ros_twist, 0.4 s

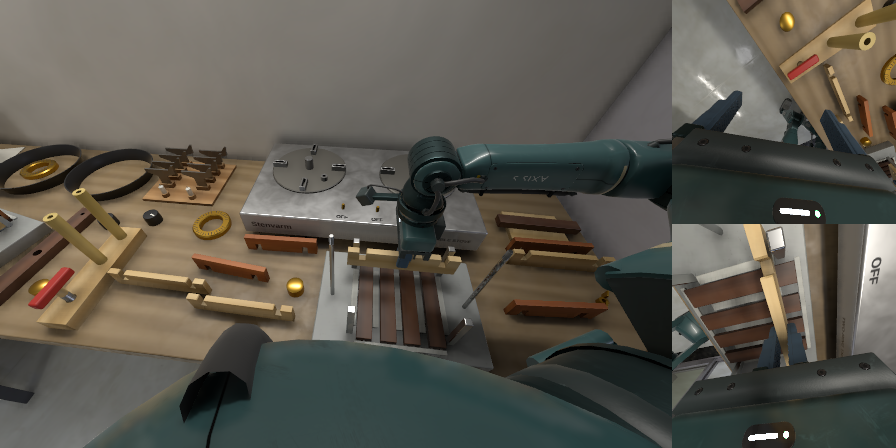R 337 -233 904, 0 1 -100, 91 -41 0, 11. L 451 430 1038, 0 0 -100, 32 -95 0, 110. Base. Head -18 48. Camera 104 -24 1316, 64 -21 -74, -31 -95 0

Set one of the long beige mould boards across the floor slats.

right_twist: {linear: {x: 0.000, y: 0.001, z: -0.033}, angular: {x: 0.00, y: 0.00, z: 0.00}}
right_gripper: {position: 0.000}
left_twist: {linear: {x: 0.000, y: 0.000, z: 0.000}, angular: {x: 0.00, y: 0.00, z: 0.00}}
left_gripper: {position: 0.110}
cmd_vel: {linear: {x: 0.000, y: 0.000}, angular: {z: 0.000}}
head: {pan: 0.00, tilt: 0.00}
